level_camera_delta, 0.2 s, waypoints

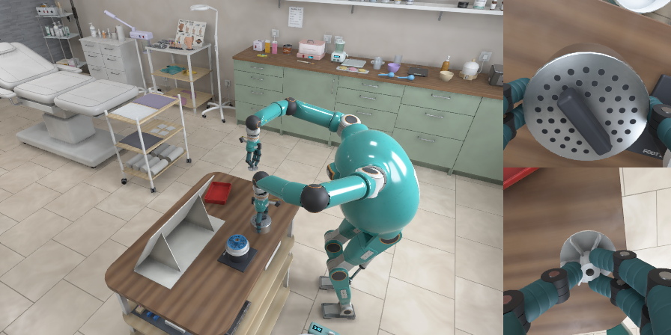R -1 952 1387, -1 100 0, 57 0 82, 4, tips 0 -12 145, 12 10 146, -12 8 146. L 34 1042 1059, 1 100 0, -21 0 -98, 86, tips 0 52 146, 12 -51 147, -12 -52 147. Base. Camera 1929, 0 58 82, 100 1 0

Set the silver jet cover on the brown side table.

R500500500500500500496t500512495i500490496m500491496 L502526503500515500485t500477498i500517499m500520499 B500500500
